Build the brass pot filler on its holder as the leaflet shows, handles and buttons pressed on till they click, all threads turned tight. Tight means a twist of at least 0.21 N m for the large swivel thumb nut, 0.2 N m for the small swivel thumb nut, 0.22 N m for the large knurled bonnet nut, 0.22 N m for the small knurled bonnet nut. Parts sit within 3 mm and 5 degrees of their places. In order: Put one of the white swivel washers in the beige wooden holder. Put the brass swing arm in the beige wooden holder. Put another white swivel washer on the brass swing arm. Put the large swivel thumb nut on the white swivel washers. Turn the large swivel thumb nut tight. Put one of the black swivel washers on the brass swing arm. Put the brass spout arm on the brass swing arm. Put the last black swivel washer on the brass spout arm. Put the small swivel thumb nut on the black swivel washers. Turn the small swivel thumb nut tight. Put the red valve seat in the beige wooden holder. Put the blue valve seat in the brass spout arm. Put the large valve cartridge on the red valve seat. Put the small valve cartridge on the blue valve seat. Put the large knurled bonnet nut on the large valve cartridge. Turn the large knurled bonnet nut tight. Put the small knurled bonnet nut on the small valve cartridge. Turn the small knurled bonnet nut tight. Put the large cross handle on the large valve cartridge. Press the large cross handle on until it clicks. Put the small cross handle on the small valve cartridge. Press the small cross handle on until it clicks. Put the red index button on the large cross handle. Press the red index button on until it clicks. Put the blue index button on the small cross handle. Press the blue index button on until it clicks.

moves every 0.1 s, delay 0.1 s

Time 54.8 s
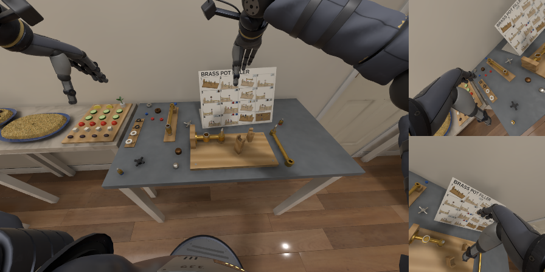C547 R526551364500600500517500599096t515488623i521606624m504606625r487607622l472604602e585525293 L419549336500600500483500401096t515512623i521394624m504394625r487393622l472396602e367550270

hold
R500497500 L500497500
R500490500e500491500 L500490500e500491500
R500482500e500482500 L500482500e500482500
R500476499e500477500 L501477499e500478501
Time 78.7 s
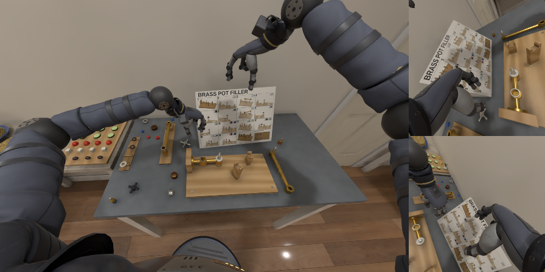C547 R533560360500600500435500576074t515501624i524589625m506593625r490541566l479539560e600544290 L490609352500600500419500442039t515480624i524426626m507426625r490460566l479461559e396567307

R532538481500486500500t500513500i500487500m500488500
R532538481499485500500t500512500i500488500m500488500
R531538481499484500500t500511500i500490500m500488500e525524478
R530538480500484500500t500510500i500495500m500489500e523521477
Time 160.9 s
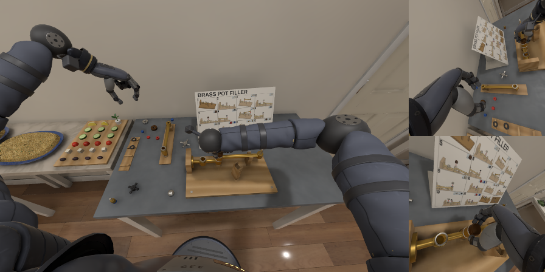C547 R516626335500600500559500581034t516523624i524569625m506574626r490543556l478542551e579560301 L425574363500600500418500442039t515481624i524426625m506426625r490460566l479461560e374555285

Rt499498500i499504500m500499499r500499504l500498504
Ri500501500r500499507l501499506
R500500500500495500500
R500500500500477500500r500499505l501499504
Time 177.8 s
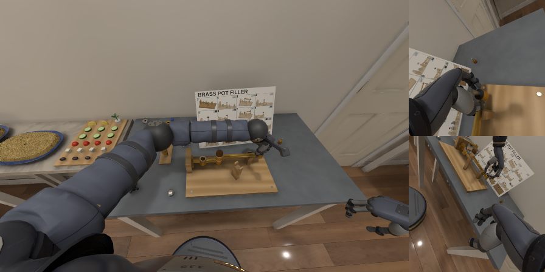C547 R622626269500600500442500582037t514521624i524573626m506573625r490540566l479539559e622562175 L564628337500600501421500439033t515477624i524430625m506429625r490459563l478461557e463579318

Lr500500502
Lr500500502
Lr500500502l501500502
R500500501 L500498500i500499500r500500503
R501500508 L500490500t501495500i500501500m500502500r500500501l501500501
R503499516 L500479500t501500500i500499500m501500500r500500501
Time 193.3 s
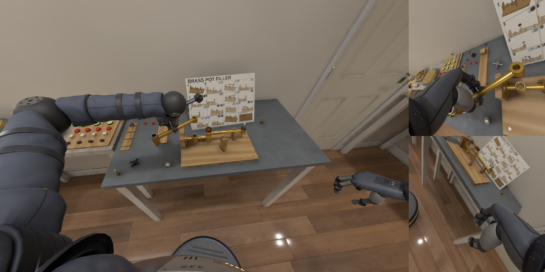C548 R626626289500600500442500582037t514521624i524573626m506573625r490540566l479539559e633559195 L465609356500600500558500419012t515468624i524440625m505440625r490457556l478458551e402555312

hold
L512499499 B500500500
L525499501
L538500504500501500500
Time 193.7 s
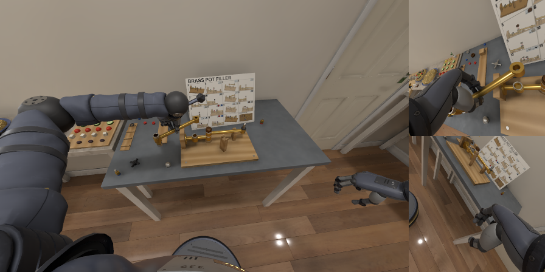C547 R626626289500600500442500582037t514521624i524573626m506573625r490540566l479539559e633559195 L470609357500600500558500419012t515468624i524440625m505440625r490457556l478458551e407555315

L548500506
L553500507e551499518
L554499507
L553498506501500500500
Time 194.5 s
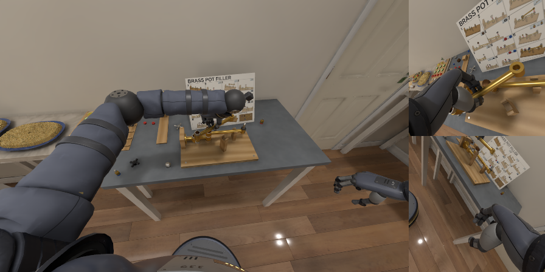C548 R626627289500600500442500582037t514521624i524573626m506573625r490540566l479539559e633559195 L516610361500600501558501418012t515468624i524440625m506440625r490457556l478458551e451557323

L539502500
L528502500
L517502500
L508501500
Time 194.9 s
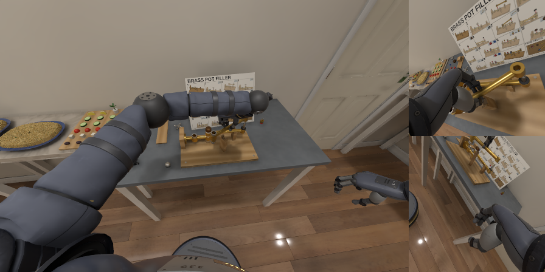C547 R625626289500600500442500582037t514521624i524573626m506573625r490540566l479539559e632559195 L529611361499600501559501419012t515468624i524440625m506440625r490457556l478458551e465558321

hold
hold
hold
hold
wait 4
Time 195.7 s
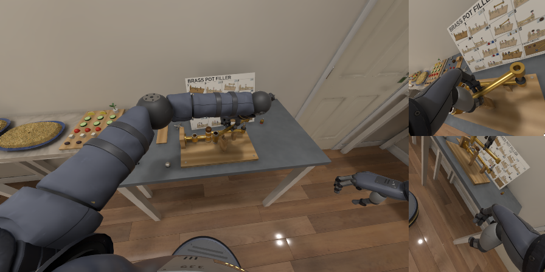C547 R626626289500600500442500582037t514521624i524573626m506573625r490540566l479539559e632559195 L529611361500600501558501419012t515468624i524440625m506440625r490457556l478458551e466558320

L499499499
hold
hold
Lt502479492i498508497m499513494
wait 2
L500500500498499500500
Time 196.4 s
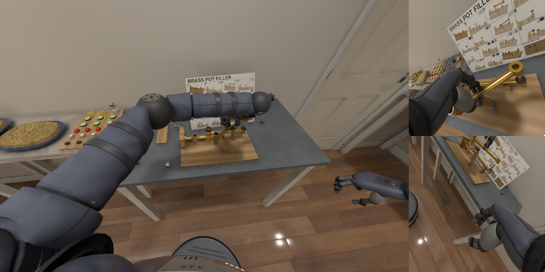C547 R626626289500600500442500582037t514521624i524573626m506573625r490540566l479539559e632559195 L529611361500600501558501419012t515468624i523440625m506441625r490457556l478458551e466558320

L500501500497499500500
L500502500497499500500
L500503500497499500500
L500505500498499500500
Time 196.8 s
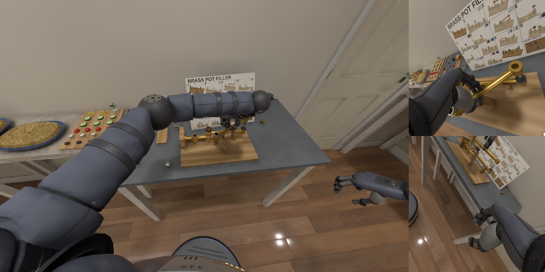C547 R626626289500600500442500582037t514521624i524573626m506573625r490540566l479539559e632559195 L529613361500600497560498420012t515468624i523440625m505441625r490457556l478458551e467559320

L500506500
L499507499
L499507499
L500506500
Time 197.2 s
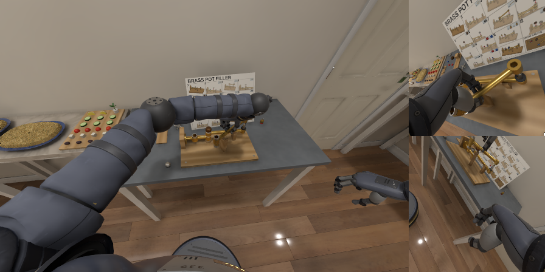C547 R626626289500600500442500582037t514521624i524573626m506573625r490540566l479539559e632559195 L529616361500600496560497420012t515468624i523440625m505441625r490457556l478458551e467561320

L500505500
hold
hold
hold
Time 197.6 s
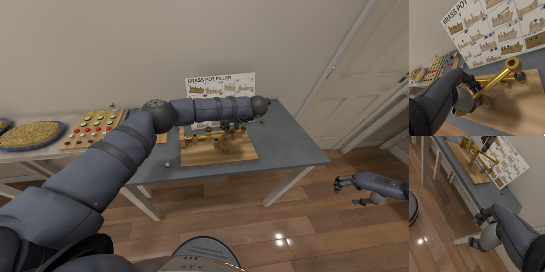C547 R626626289500600500442500582037t514521624i524573626m506573625r490540566l479539559e632559195 L529618361500600496560497420012t515468624i523440625m506441625r490457556l478458551e467562320

Lt500479492m500513493
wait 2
L501502500499501501500
L501506500498501501500
L501508499498501500500
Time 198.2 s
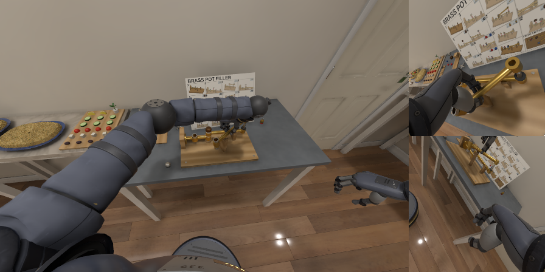C547 R626626289500600500442500582037t514521624i524573626m506573625r490540566l479539559e633559195 L530618361499600495560497420012t515468624i523440625m506441625r490457556l478458551e468562319

L501508500
L500507500
L500508499
L501508499
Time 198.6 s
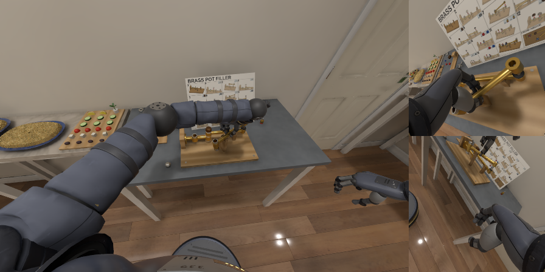C547 R626626289500600500442500582037t514521624i524573626m506573625r490540566l479539559e633559195 L530622361499600494559496419012t515467624i523440625m506440625r490457556l478458551e469564319

L501507499t500485495i500506498m499510495
Lt500495499i500502500m500504499
Lt500501500i500499500m500499500
Lt500502500i499498500m500498500
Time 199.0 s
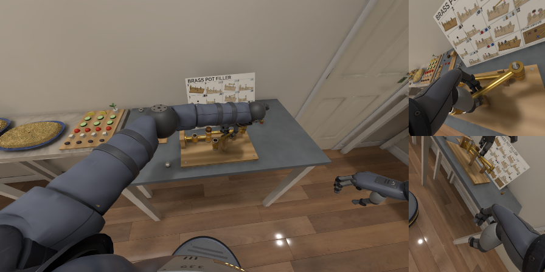C547 R626626289500600500442500582037t514521624i524573626m506573625r490540566l479539559e633559195 L530624362499600494559496420014t514468624i523439625m506439625r490457556l478458551e469565319

Lt500503500i499497500m500497500
Lt500504500i500496500m500497500
Lt500506500i501494500m500493500r500502504l501502502
Lr500501504l501502505
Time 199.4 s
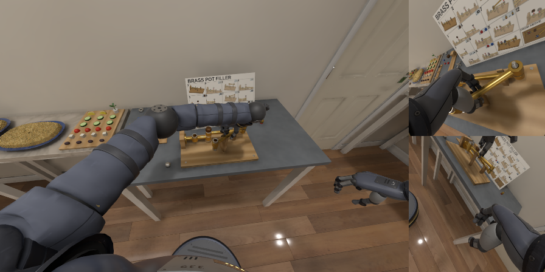C547 R626626289500600500442500582037t514521624i524573626m506573625r490540566l479539559e632559195 L530624361499600494559496419021t514472624i523435625m507435625r490457556l478458551e469565319

Lt501503500m500496500r500502507l500501504
Ll500501503
Lr500500504
Lr500500502l500500502
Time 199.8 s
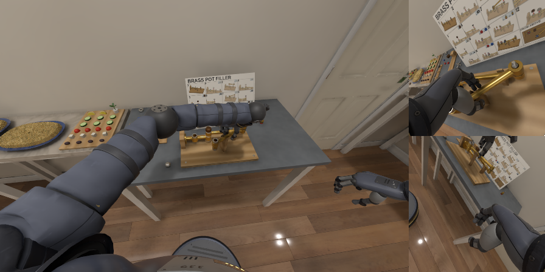C547 R626626289500600500442500582037t514521624i524573626m506573625r490540566l479539559e633559195 L530624361499600494559496419029t515475624i524431625m506430625r490460563l478461556e469565319

Lr500500502l501500502
Lr500500502
Lr500500502l501500502
L500499500t500502500i500498500m500499500
L500491500e500492501
L499482500e498487502
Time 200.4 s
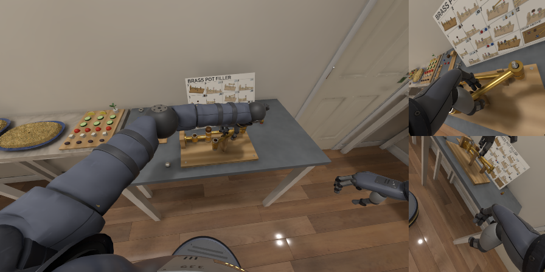C547 R626626289500600500442500582037t514521624i524573626m506573625r490540566l479539559e632559195 L530624361499600494559496420031t515476624i524430625m506430625r490459566l479461559e469564319

L495479500
L488480501500501500500
L475483503500503500500
L462485504500505499500
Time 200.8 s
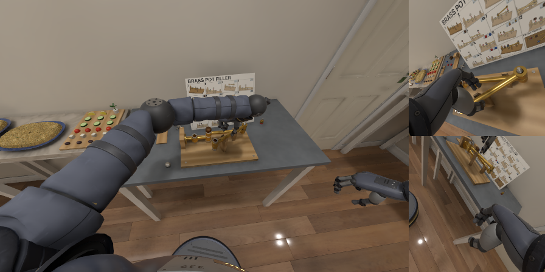C547 R625627289500600500442500582037t514521624i524573626m506573625r490540566l479539559e632559195 L526615362499600494558496419033t515477624i524429625m507429625r490459566l479461559e461560322

L453488505500506499500e449491508
L450492505500506500500e447490504
Re500499500 L449497505500506500500
L450500505500506500500
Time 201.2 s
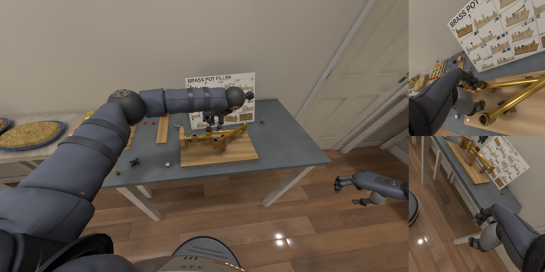C547 R626625289500600500442500582037t514521624i524573626m506573625r490540566l479539559e633558195 L506610364500600495551496414033t515477624i524429625m507429625r490459566l479461559e438555323

L450503505501506500500
L449507505501506500500
L449508506500506500500
L450510506500505500500
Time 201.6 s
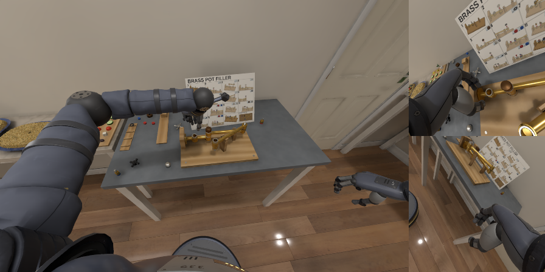C547 R626626289500600500442500582037t514521624i524573626m506573625r490540566l479539559e633559195 L484613367499600496542497410033t515477624i524429625m507429625r490459566l479461559e416557319

L451511507501505499500
L453511507501505499500e461502479
L458510507501505500500e467499480
L465508506500504500500
